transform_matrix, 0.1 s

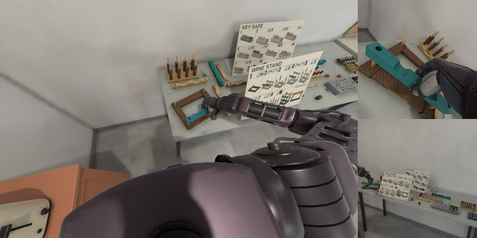R 406 -239 85, 1 2 -100, 96 29 1, 19, tips 13 24 104, 19 55 106, 5 55 105, -9 36 47, -18 35 43. Base. Camera 112 -18 644, 44 -10 -89, -23 -97 0
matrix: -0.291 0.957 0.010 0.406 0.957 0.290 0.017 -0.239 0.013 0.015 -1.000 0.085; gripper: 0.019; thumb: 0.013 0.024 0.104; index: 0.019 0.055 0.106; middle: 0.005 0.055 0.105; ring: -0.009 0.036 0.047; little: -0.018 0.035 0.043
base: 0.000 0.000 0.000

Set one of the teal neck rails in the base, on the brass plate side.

matrix: -0.291 0.957 0.010 0.405 0.957 0.291 0.017 -0.238 0.013 0.015 -1.000 0.078; gripper: 0.004; thumb: 0.014 0.039 0.099; index: 0.019 0.045 0.102; middle: 0.005 0.049 0.103
